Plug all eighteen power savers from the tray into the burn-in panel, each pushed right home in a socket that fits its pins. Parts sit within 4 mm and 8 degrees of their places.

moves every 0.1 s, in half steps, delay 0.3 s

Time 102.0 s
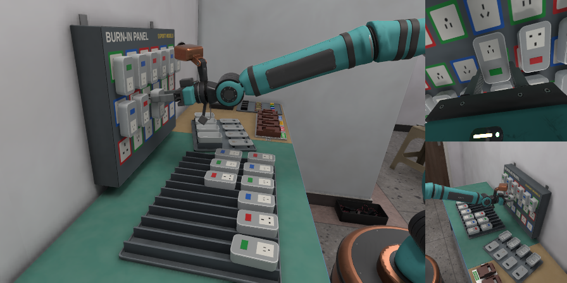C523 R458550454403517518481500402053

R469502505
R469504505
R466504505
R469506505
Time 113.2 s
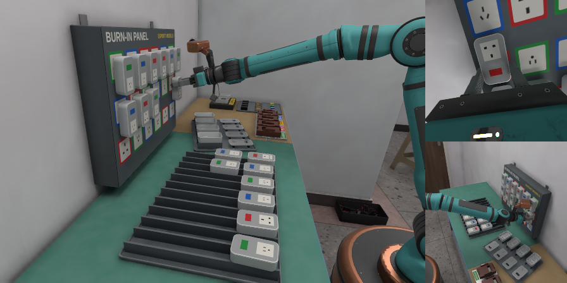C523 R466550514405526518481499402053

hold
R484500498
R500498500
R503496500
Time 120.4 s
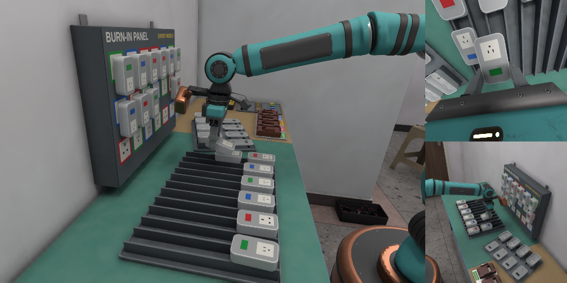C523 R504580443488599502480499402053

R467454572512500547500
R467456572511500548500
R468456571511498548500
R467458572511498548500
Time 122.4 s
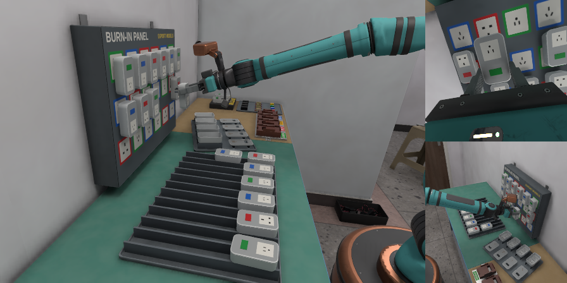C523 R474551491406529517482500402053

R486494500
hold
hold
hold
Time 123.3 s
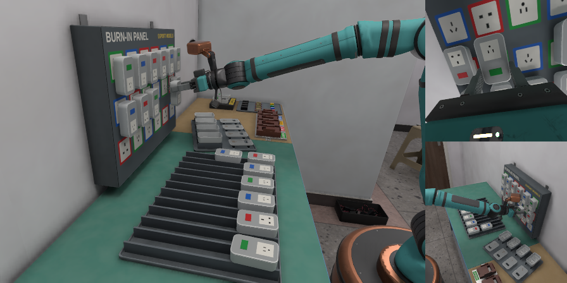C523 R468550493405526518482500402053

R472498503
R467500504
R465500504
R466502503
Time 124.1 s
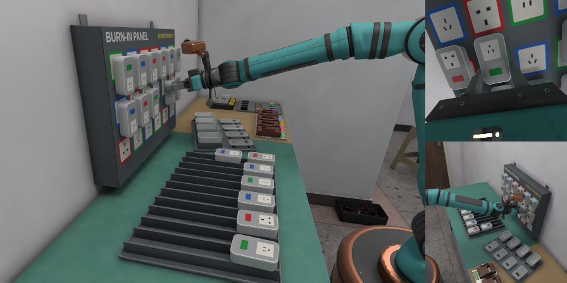C523 R463550494405526518481500402053

hold
R486502500
R500498500
R503498500
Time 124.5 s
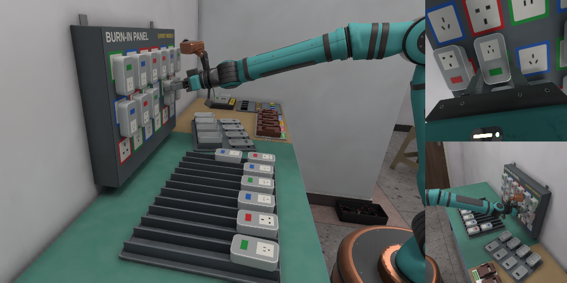C523 R462550494405526518481499402053

R501498499500500500515
hold
hold
R507492499
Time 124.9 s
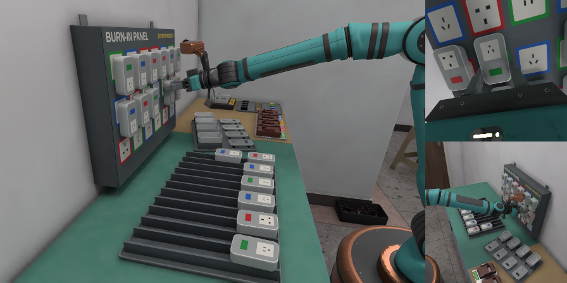C523 R462550494405526518481500402055

R509494497
R516496496
R528496495
R544498490500500494500
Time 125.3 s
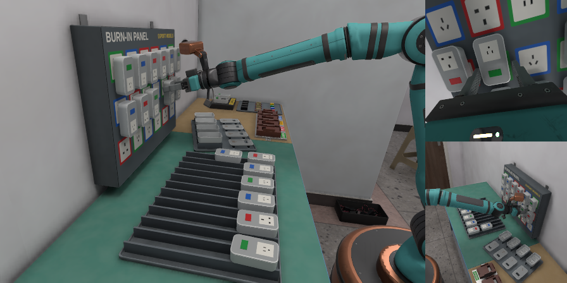C523 R461550494405526518481500402068

R554500486497500489500
R552504482496500482500
R544508482496500479500
R538512479496500476500
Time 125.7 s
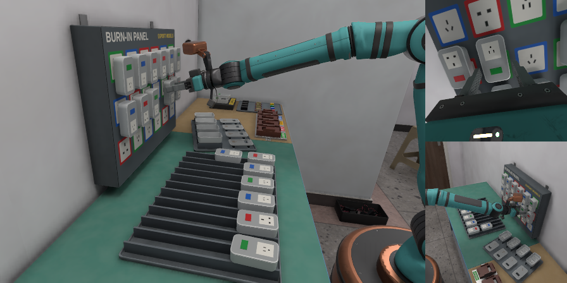C523 R466550494405527518481500402068

R535516476494500475500
R538520473493500470500
R544524468492500466500
R548530464492500460500
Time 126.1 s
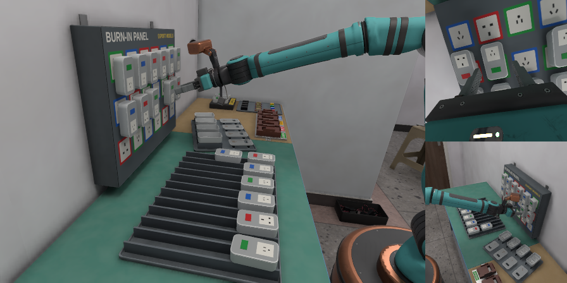C523 R474552491410539517481500402068

R551534458490500456500
R554536455490502453500
R554538452490502453500
R554538452490502453500
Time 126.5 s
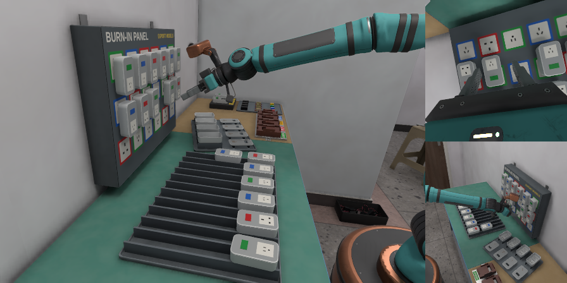C523 R481557485419557515482499402068

R553538451490500453500
R551538449490500453500
R551538447490500453500
R550538448489500452500
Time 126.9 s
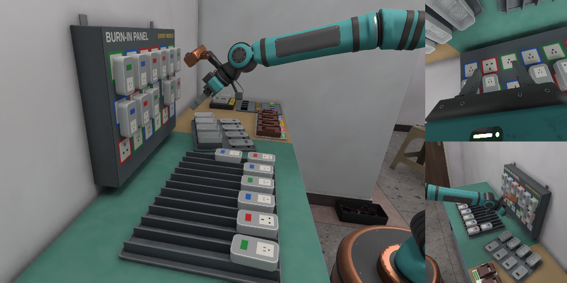C523 R490564478438578512480499402068

R550538448489500452500
R548540449489500452500
R548542449490500453500
R548542449490500453500
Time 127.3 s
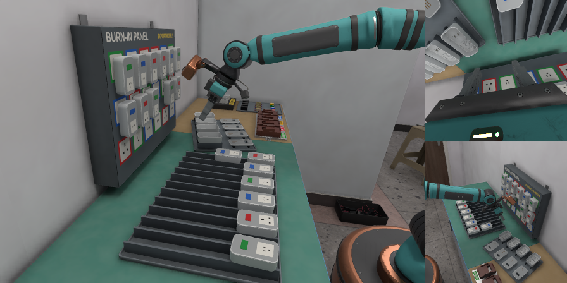C523 R498571469462592507480500402068

R547544451488500453500
R544546456489500455500
R537544461489500460500
R530540468492500466500
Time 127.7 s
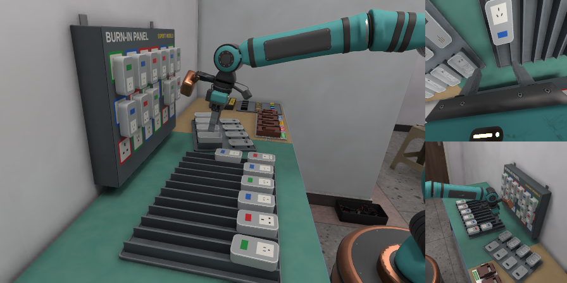C523 R507579461489599503480501402068

R520534477493500476500
R514528486
R509522492499500493500
R506514494
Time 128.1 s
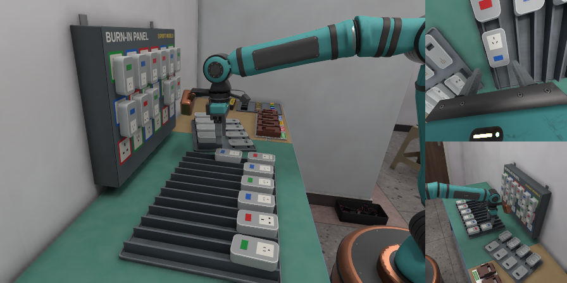C523 R513586455512599498480500402068

R503508497
hold
hold
hold
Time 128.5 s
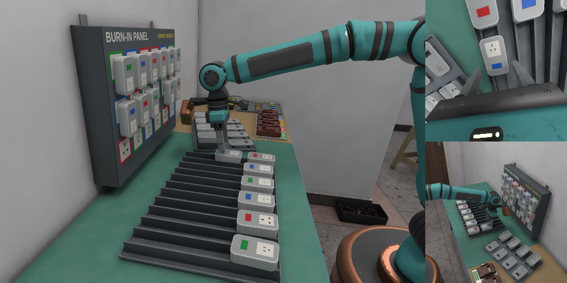C523 R514591454517598497479500402068

R501506499
R501516499
R500530497
R500538497
R501536499
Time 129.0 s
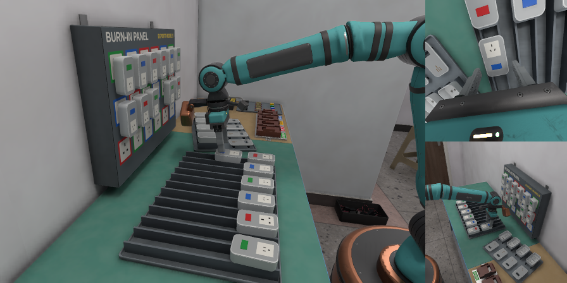C523 R514592454517598497480500402068

R501530499
R503516500
R501506499
hold
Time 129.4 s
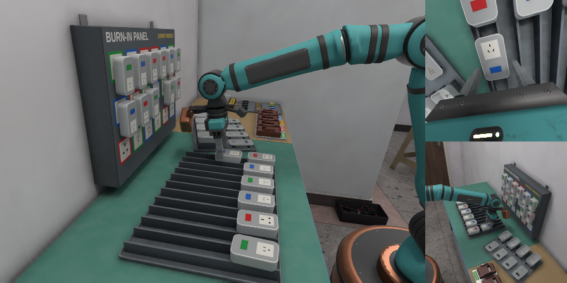C523 R514598454517598497480500402068

R501498499499500501479
hold
hold
hold
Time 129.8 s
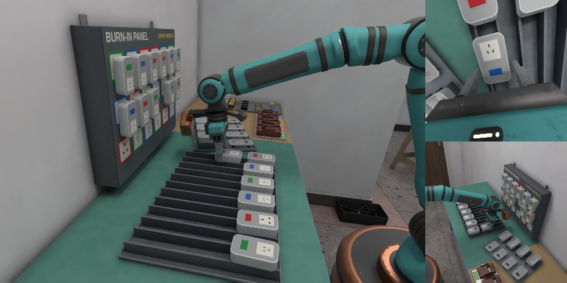C523 R514600454517598497480500402066

R501496499
R501484499501500501500
R501472499503500503500
R500456500507500510500
R497448503513502521500
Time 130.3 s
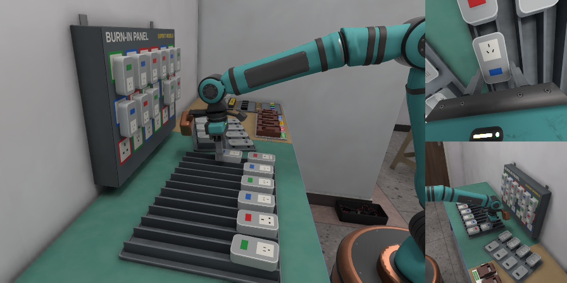C523 R514600454517598496480500402053

R493442504520502531500
R489442506522504537500
R482446510522504540500
R476450513522504543500
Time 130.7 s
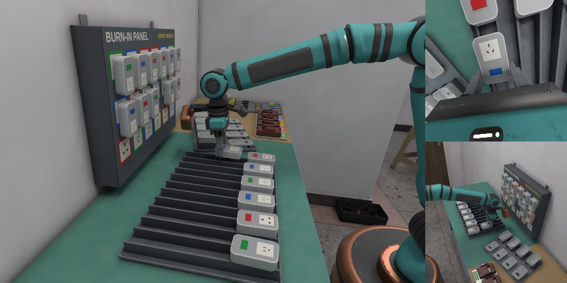C523 R513593454510600500479503402053

R470448518522504543500
R467448518521504544500
R462448521521504544500
R460448522520502545500
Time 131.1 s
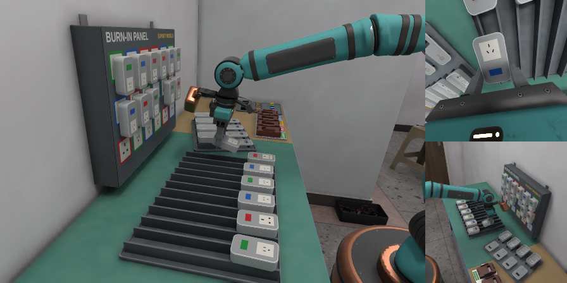C523 R510585456486598513475509404053

R457450522518502544500
R456448524517500545500
R453450524515500547500
R452450525514498548500
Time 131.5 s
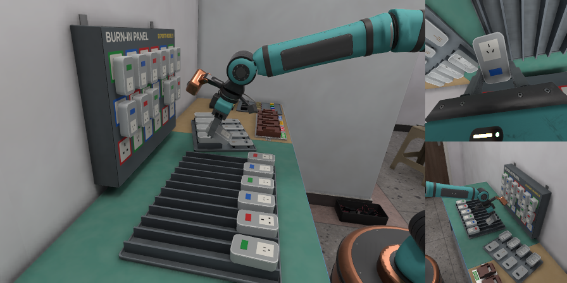C523 R503576459462589524470513405053

R450448524512496547500
R449448525512494547500
R448448524510494547500
R445448524510492547500
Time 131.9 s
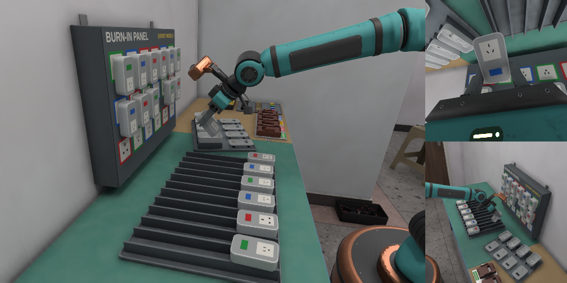C523 R494568464440573531467512406053

R443448522507490547500
R443450522507486547500
R440454522505484545500
R440458519504482544500
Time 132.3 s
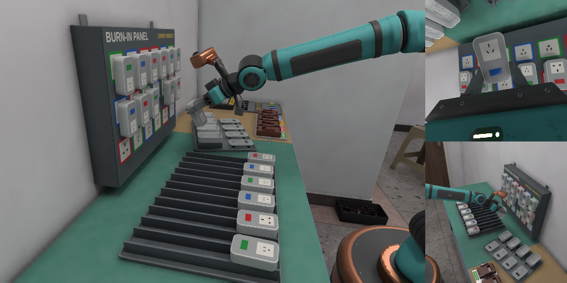C523 R485560468421553532468508406053

R442466515501482538500
R450474512500484531500
R459482510501488521500
R466488505501494513500
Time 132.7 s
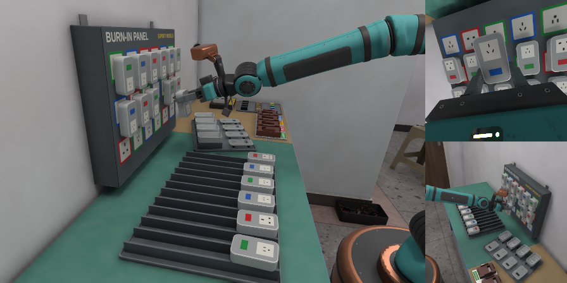C523 R474552471408529525475503403053

R476494504
R483496503
hold
hold
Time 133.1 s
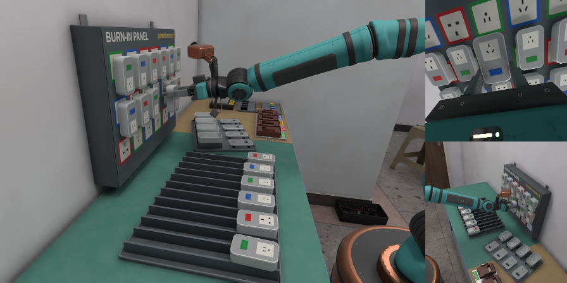C523 R466550473403518518481500402053

hold
hold
R499496499
R494496500499498501500
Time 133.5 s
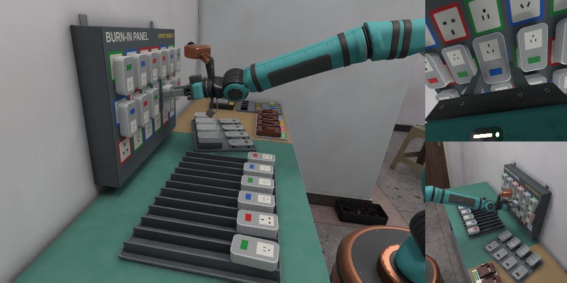C523 R464550473403517519481500402053

R487496501
R483496503
R476498504
R473498504
R467500504
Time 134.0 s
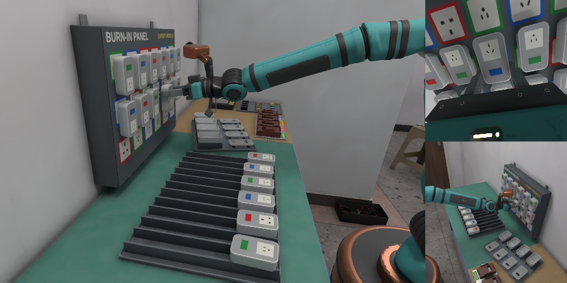C523 R462550473403517518482499402053

R465500504500500500500
R465502504
R466502503
R465504504
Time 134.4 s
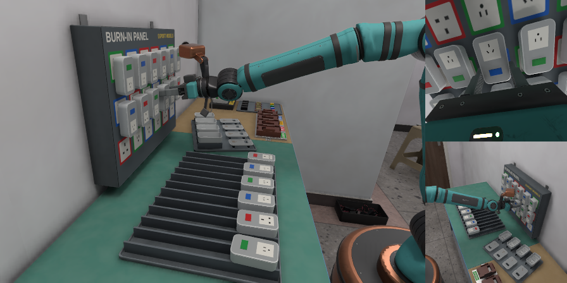C523 R459550474403517518482499402053

R463504503
R466504503
hold
hold
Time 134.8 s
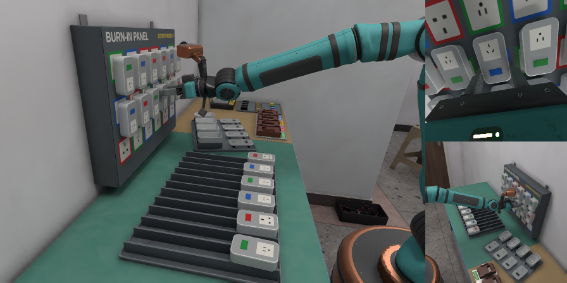C523 R458550474403517518481499402053

R484502501
R500498500
R501498499
R501498499501500501515
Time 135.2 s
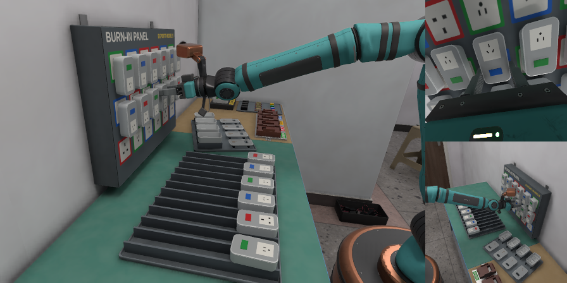C523 R458550474403518518481499402053

hold
hold
hold
R509492497
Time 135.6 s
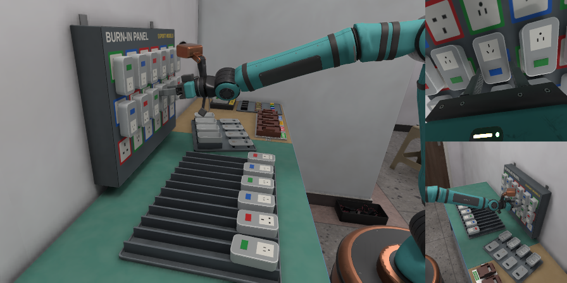C523 R457550474403518518481500402068

R517494494
R531496492499500499500
R554498478497500497500
R571504461494502491500
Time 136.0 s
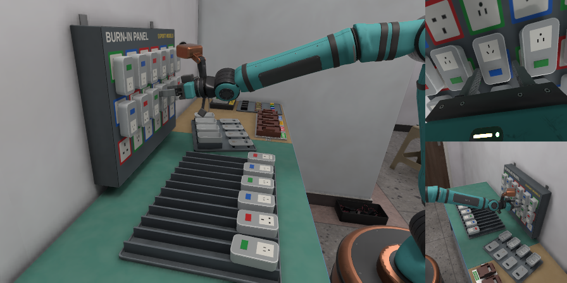C523 R458550474403517518481500402068

R580512430489506483500
R576524403485510473500
R567530383480512466500
R560534373480510463500
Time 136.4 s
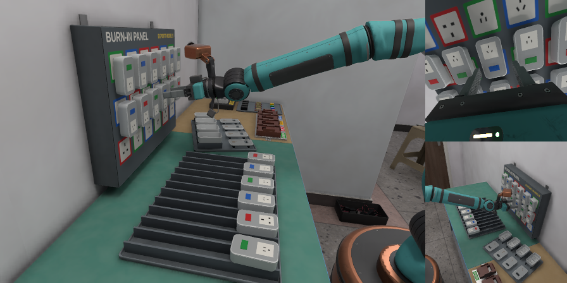C523 R469551469404522519480497402068

R556534369480508460500
R553538363480506460500
R550538360479504459500
R549536362479502459500
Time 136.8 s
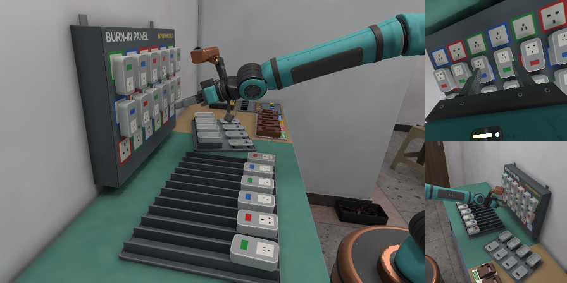C523 R480556449412543522472492404068

R549534362480500457500
R547534363482500456500
R547534363480498455500
R546532365482498453500
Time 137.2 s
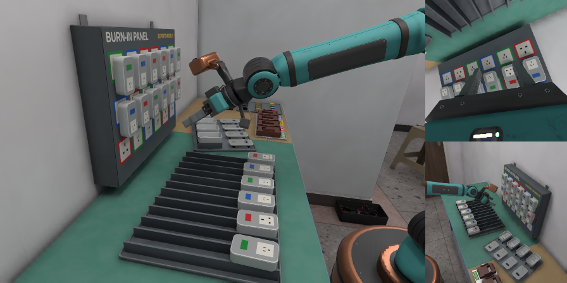C523 R489563426426565517468488406068

R547532366482496453500
R546532367485494453500
R545530372485494453500
R546530376485492453500
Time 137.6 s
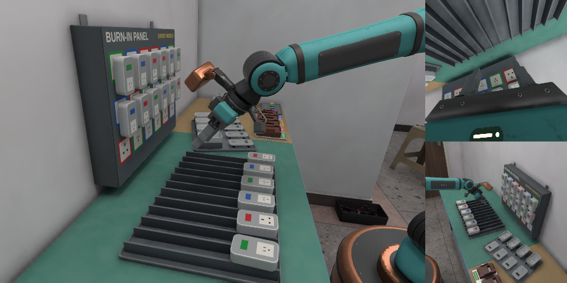C523 R497569403446584510465488407068

R545530380485492453500
R543530384486492452500
R542530389489492452500
R542532391489490452500
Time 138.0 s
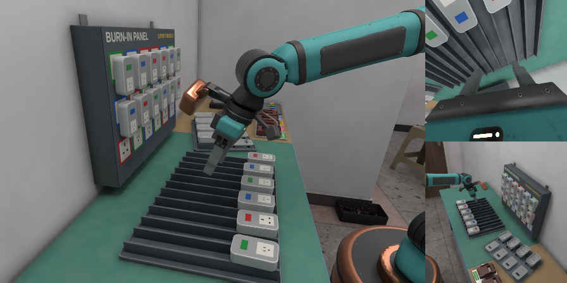C523 R506575381471596501466491406068

R540534398490490453500
R539534403492490455500
R533536417493490459500
R527536431495492466500
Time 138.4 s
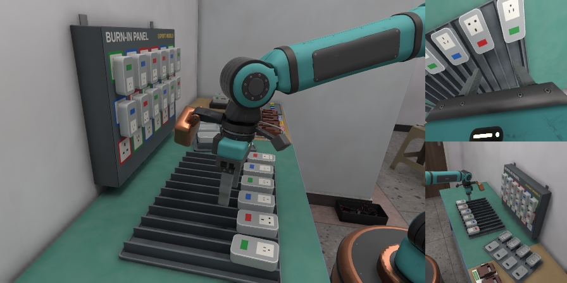C523 R513581363499600495469495405068

R519532453496494476500
R511528469499496484500
R507522484500498492500
R504518493500498494500
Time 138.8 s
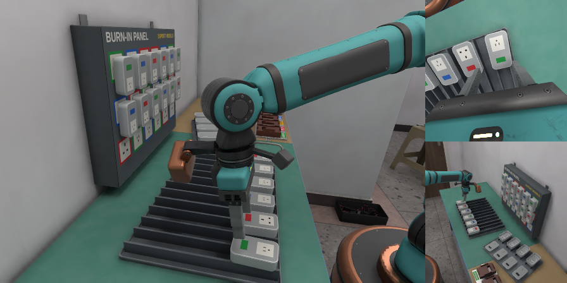C523 R519587350520598493473499404068

hold
hold
hold
hold
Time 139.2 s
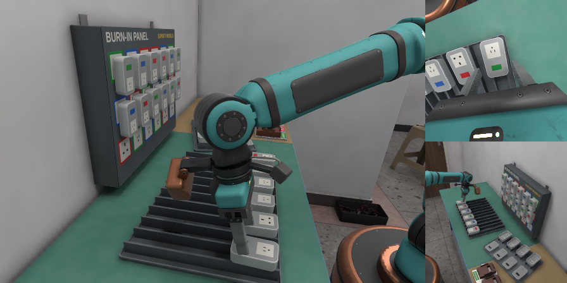C523 R520591348525597494474500403068

hold
hold
R500498503
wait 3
R501506501
R501516501
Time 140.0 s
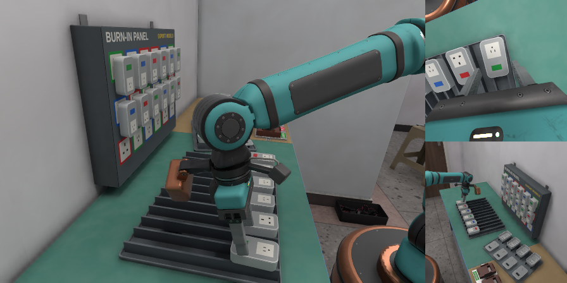C523 R519591348525597493474500403068

R501532501
R500540500
R500538500
R501532501
R501518501
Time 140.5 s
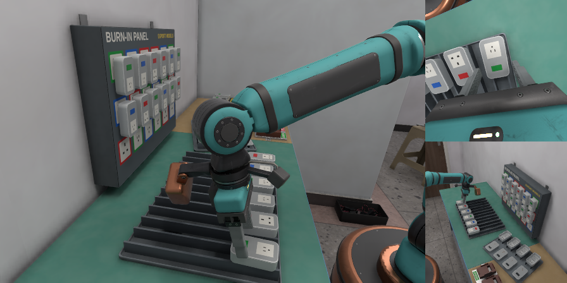C523 R519594348525597493474500403068

hold
hold
R501496501500500500479
hold
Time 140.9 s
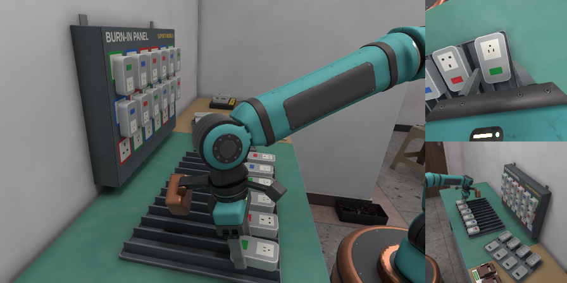C523 R519600348525597493474500403068

hold
hold
R501496499
R501486499
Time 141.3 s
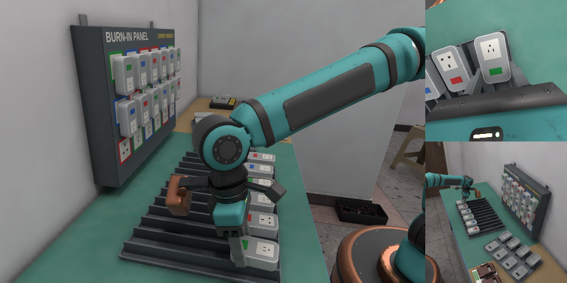C523 R519600348525597493474500403053

R500472500500500503500
R499450501497500511500
R496434501493498521500
R491426508489496531500
R484428518487496538500
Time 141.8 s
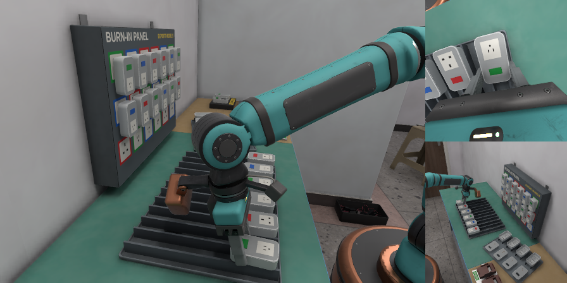C523 R519597348524597494474500403053

R474438537487498544500
R467446552488500545500
R460458568490502547500
R456468578493504547500
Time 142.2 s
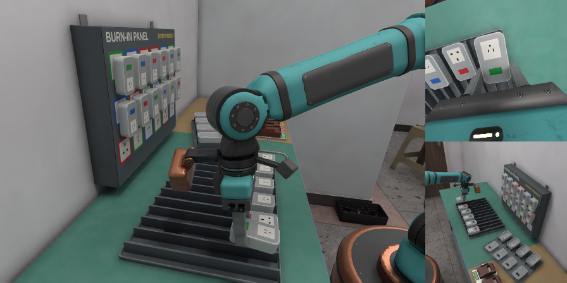C523 R516585350504599486478488403053

R453478586495504547500
R451482593498504547500
R450488597501504547500
R448492602503506548500
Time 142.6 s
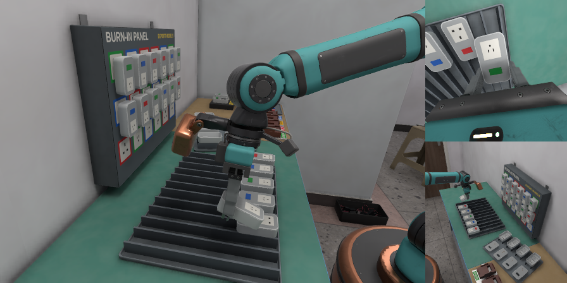C523 R510579361481596481481477405053

R448496604505508548500
R448498607510508547500
R448502607514508545500
R446502607515508544500
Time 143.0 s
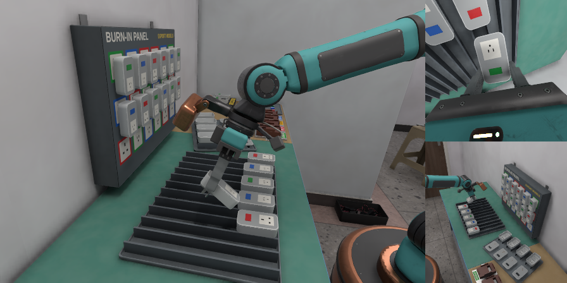C523 R500577377455587481485472405053

R446504607518510544500
R444500609520510543500
R443502607522510543500
R441500606524510541500
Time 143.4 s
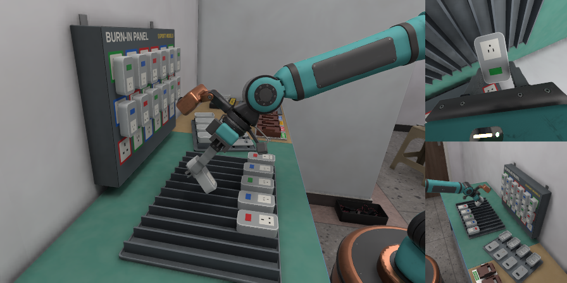C523 R491578395433573489488475404053

R437502601525510540500
R434498599527512538500
R430500592525512537500
R429498584525512534500
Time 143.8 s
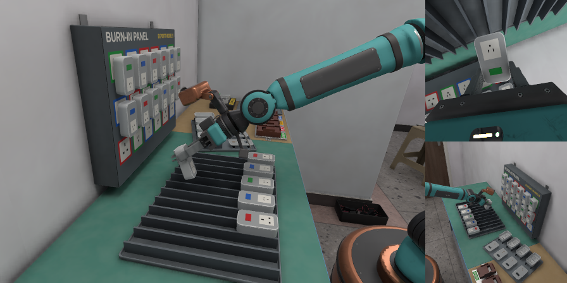C523 R480578413416555501488484402053

R432498565522510528500
R438496545518508521500
R450496527511504514500
R462496515
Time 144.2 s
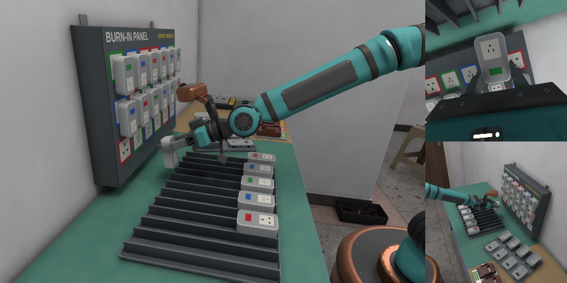C523 R467578428407535513484495401053

R476494507501500504500
R484496504
hold
R497496500
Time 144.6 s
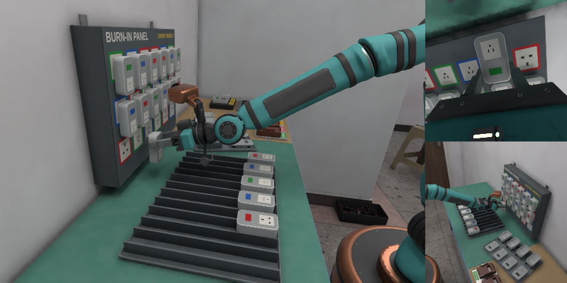C523 R458578433405526518482500402053

hold
hold
hold
hold
